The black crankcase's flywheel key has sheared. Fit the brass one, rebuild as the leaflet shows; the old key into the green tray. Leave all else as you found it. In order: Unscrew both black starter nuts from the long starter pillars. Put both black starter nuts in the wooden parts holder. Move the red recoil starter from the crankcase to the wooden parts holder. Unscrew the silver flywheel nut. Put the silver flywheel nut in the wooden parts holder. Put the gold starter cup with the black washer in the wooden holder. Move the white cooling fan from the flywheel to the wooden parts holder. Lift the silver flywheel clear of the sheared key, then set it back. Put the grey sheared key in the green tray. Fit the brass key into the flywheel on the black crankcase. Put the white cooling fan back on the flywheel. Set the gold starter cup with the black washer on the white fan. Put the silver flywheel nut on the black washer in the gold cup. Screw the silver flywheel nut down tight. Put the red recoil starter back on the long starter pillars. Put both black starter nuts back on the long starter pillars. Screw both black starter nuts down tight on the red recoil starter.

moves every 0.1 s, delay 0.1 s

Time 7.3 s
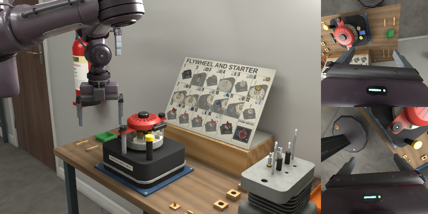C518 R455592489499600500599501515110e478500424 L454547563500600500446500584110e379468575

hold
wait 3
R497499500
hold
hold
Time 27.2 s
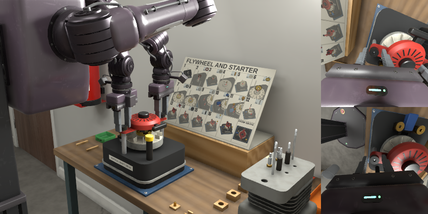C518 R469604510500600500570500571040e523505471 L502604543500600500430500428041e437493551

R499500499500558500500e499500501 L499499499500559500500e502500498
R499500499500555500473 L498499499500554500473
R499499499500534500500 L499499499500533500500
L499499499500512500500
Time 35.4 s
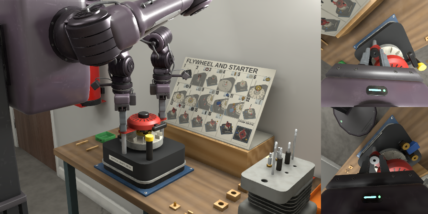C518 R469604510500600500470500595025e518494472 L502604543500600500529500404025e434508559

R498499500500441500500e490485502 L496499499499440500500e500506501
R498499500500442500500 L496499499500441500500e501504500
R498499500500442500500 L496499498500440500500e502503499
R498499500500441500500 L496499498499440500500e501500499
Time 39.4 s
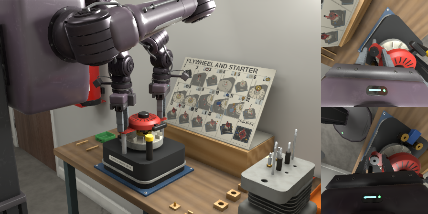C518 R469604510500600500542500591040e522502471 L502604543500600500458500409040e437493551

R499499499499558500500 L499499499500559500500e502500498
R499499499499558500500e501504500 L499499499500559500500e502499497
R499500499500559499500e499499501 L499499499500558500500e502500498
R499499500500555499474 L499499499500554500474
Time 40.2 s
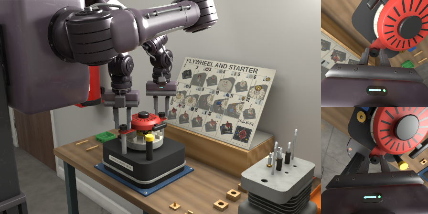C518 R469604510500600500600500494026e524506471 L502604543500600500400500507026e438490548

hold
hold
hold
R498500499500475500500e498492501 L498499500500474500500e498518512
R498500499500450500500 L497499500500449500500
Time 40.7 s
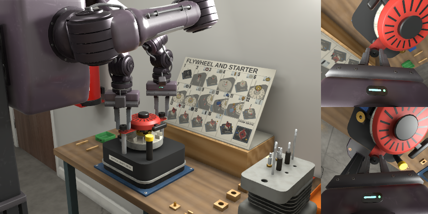C518 R469604510500600500600500498025e523505471 L502604543500600500400500502025e437493551

R498500499500442500500 L497499500499442500500
R498500499500441500500e494485502 L497499500499441500500
R498500499500441500500 L497499500500441500500
R498500499500441500500 L496499500500441500500
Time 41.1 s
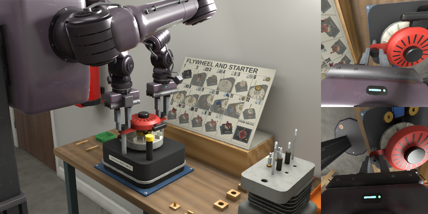C518 R469604510500600500565500576025e521498472 L502604543500600500435500424025e435501556

R499500499500441500500e493486502 L496499500499441500500e499516505
R499500500500442500500 L496499499500441500500e499512504
R499500500500442500500 L496499499500441500500
R499500500500441500500 L496499499499441500500e500514503
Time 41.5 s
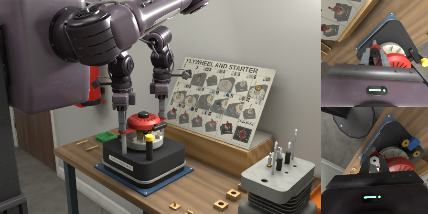C518 R469604510500600500481500598025e517492472 L503603543500600501519500402025e434507559

R499500500500441500500 L496499499499441500500e501504500
R499500501500442500500 L496499498499441500500e502503499
R498500501500442500500 L496499498499441500500e502503499
R498500501500441500500 L496499498499441500500e501500499
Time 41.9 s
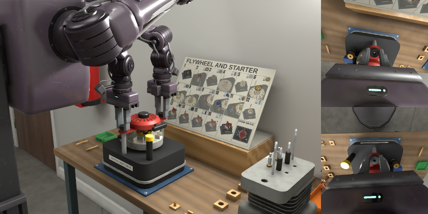C518 R469603510500600500411500547025e513485473 L502603543500600501588500453025e434508559

R498500501500441500500 L497499498499441500500e501501499
R498500501501441500500e485485503 L497499498499441500500e501502499
R498500501501441500500 L497499498499441500500e501504500
R497499501500441500500 L497499498500441499500e501504500
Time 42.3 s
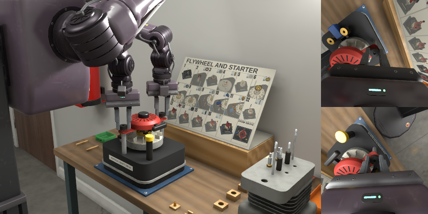C518 R470603510500600500409500459025e506478474 L502603543500600500592500540025e434509559

R497499501500442500500 L498499498500441499500e501500499
R497499501501442500500 L498499498500441499500e500501500
R497499501500441501500 L498499498500441499500e501501499
R497499500500441501500e492496502 L498499499500442500500e502499498
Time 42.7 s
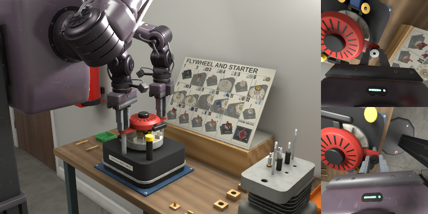C518 R470603510500600500475500403025e498473475 L502603543500600500525499597025e434509560

R497499500500441500500e497499502 L498499499499442500500e502504499
R497499500500445501500e502502501 L498500499499445500500
R497498500500467501500 L498498499500466500500
R497497500500489500500 L498497500
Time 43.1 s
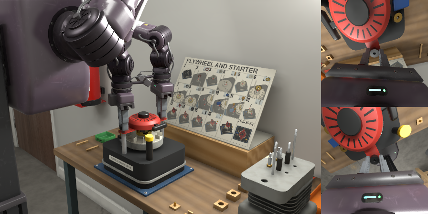C518 R470603510500600499554500416025e497472475 L502603543500600500446500584025e433511560

R497497499501498500500 L498497500500498500500
hold
hold
hold
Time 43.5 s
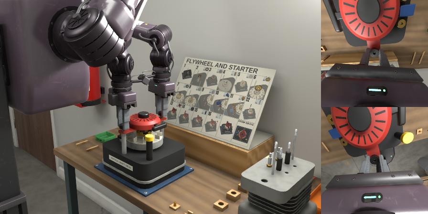C518 R469603510500600500557500418025e497472474 L502603543500600500443500582025e433511560

hold
R497491500 L498492499e502492497
R497481500 L498484500e501483496
R497469499 L493478501e495480500
R499460499 L487476504e489480504
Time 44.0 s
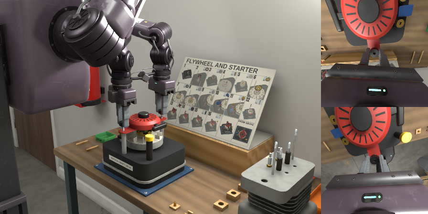C518 R469597510500600500557500418025e497467469 L501598544500600500443500582025e432505560

R500450499 L474475511e477477511
R502444498499502500500 L462475517500501500500e465479518
R503440497499512500500 L453477521500507500500e457479519
R504438496499523500500e511489460 L449482523500514501500e453476515
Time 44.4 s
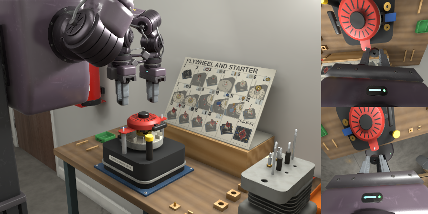C518 R470574509500600500554500416025e497456451 L489587549501600500445500583025e416494567

R507438494500530500500e515496463 L447489523500519501500e451482512
R511440492500533500500e513499467 L447496523500521501500e450492512
R515441490499533500500e510501470 L448506523500522501500e451501511
R519443487499533500500e509503474 L451516522500523500500e455511510
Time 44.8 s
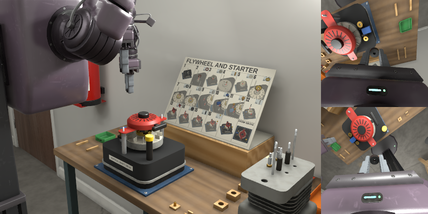C518 R474547507500600501512501401025e503455434 L465584560500600500471500596025e393490573

R528451482500533500500e506501472 L455528520500523500500
R536463476499533500500e502500470 L461538517500522501500
R542484471499532499500 L470546513501522500500e480529508
R546507469499532499500 L477551510501523500500e485541509
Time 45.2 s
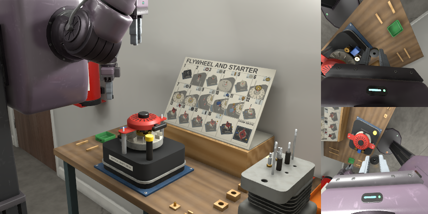C518 R487528499499600500464500407025e506456420 L446598569500600499505501600025e379499576

R544527472499533500500 L483554508501523500500e492544507
R539541475500533500500 L487556505500522500500e497539505
R533550478500533499500e516515491 L492554503500521500500e503534503
R527554480499533499500e526528492 L495550501501520499500e508530501
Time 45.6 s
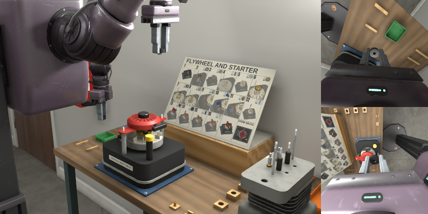C518 R505541487499600500424499435025e515465411 L439623572500600499538501592025e377517579

R522556483500533499500e531536496 L496543500501516499500
R520558485500533499500e525532498 L499537499500511500500
R517558487500532499500e519526502 L500533499500506500500e510523499
R515559489500532500500e521532503 L500530499e505525498
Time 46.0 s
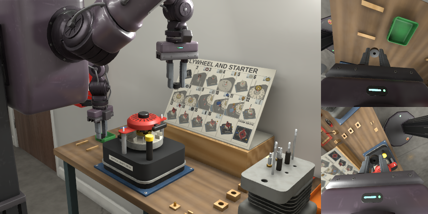C518 R515567481500600500402500481025e527479409 L438642573499600499557501582025e381527579

R512559491501533500500e522540503 L499521500
R510560492501533499500e520543505 L500511499
R509560493500532499500e518545506 L500504499
R508560494500532499500e515548506
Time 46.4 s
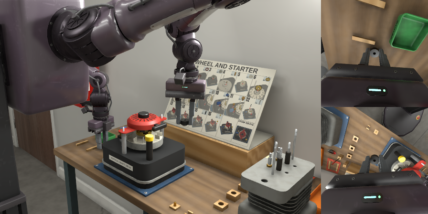C518 R520594477500600500405500530025e535498411 L439650573500600500558500582025e383531578

R506560496500533499500e511547506
R505560497501533500500e507544505
R503558498501531500500e505537509
R502554498500528499500
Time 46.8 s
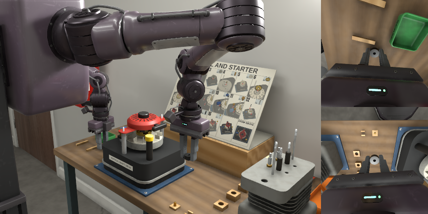C518 R523621475499600500431500573025e539517413 L439650573500600500558500582025e383531578

R500546500500523499500
R500539501501517500500
R499535500501509500500
R499532500
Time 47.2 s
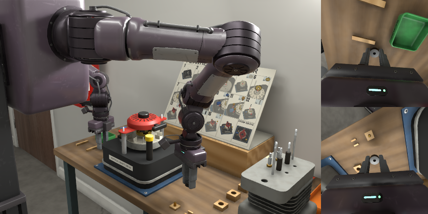C518 R524641475500600500457500590025e539527419 L439650573500600500558500582025e383531578

R499523500e499515507
R500513499e498513502
R500505500
hold
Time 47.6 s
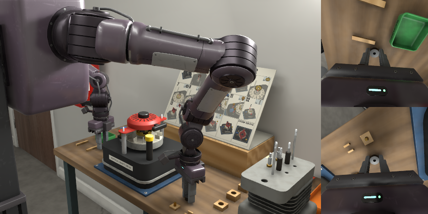C518 R523650475500600500458500591025e539531420 L439650573500600500558500582025e383531578

hold
R500499500 L500500500
hold
hold
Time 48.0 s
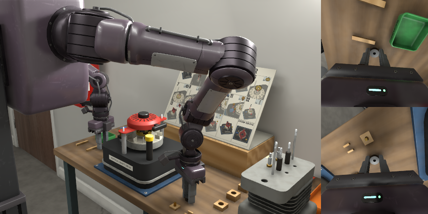C518 R524650475500600500458500591025e539531420 L439650573500600500558500582025e383531578

hold
L499499499
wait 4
R499500499500500500515 L499499500500500500515
hold
hold
hold
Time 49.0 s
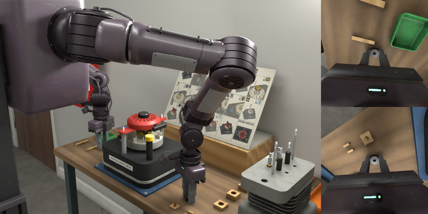C518 R524650475500600500458500591025e539531420 L439650573500600499558501582025e383531578

hold
hold
hold
hold
R500495500 L499496499
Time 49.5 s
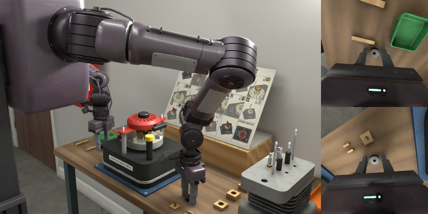C518 R524650475500600500458500591040e539531420 L439650573500600499558501582040e383531578

R499489499 L499489499
R499480499500503500500 L499475499
R499471499500508500500 L500459498
R499464500500520500500 L505451493500501500516
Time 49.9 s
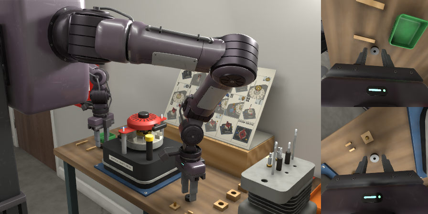C518 R524644475500600500461500592040e539528417 L439642573500600500558500582040e378526579

R499461500500536500500 L514449485500502500500e503478502
R499461502500547500500 L522451477500503500500
R498461504500551500500e500489495 L528454471500504500500
R497461507500552500500e501488500 L531459468500504501500
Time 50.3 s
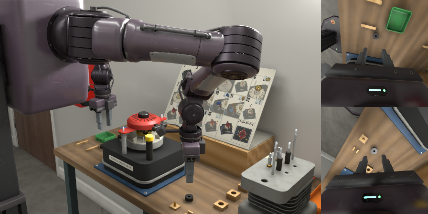C518 R523627476500600500517499598040e538523411 L446620565501600500561500579050e382517579

R496461510499552500500e502490506 L533462466500503501500
R494464514499551501500e503486513 L534464464500503500500e544472493
R492469518500548500500e503477521 L535465464500503500500e546463488
R492477516500539500500e502477522 L535467464500503500500e546463482
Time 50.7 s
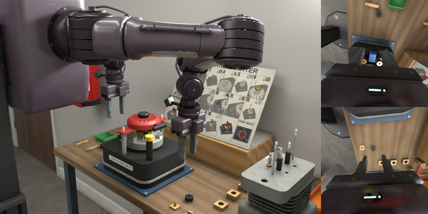C518 R521610481500600500582500558040e539516415 L461603550500600500565500576056e401505576

R494486512500526500500e501483518 L536469463499503500500e544470478
R496493507500514500500e500490513 L536471463499503500500e541478477
R498497503500506500500 L535474464500503500500e539478473
L528482470500503500500e531482475
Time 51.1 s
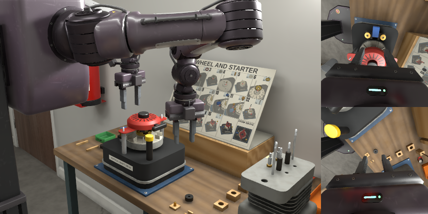C518 R519605486500600500596500527040e539511420 L478590534500600500568500573056e419493565

L519491479500502499500e521494484
L510497489e512500492
hold
hold
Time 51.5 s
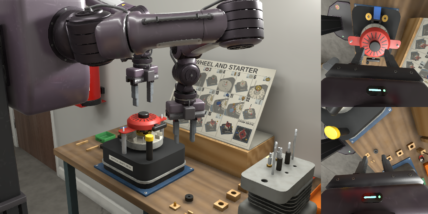C518 R520605486500600500596500526040e539511420 L486587526500600500570500572056e425491561

hold
hold
hold
hold
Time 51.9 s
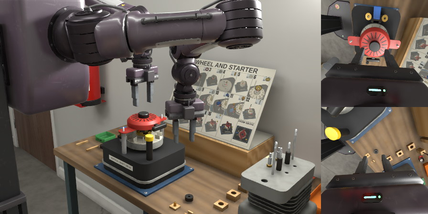C518 R520605486500600500596500526040e539511420 L485587526500600500570500572056e425491561

hold
hold
L498505500
L498511500500501500500
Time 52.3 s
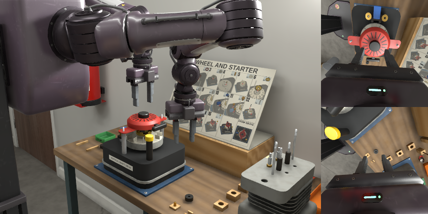C518 R519605486500600500596500526040e539511420 L485588526500600500570500572056e425492561

L499517500
L499522499
L498520499
L498513500
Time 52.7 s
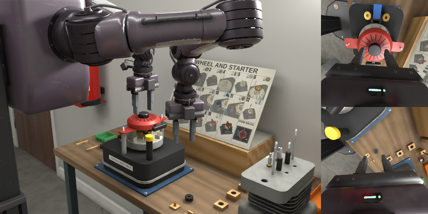C518 R520605486500600500596500526040e539511420 L485596526500600500570500571056e427497561

R498499500 L499506500
hold
L498499500
L498499500500500500474
hold
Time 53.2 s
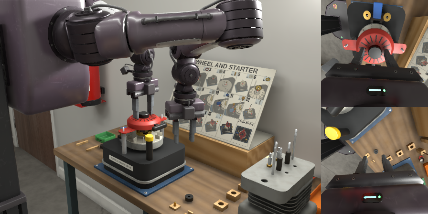C518 R519605486500600500596500526040e539511420 L485598526500600500570500571056e428497561

hold
hold
hold
hold
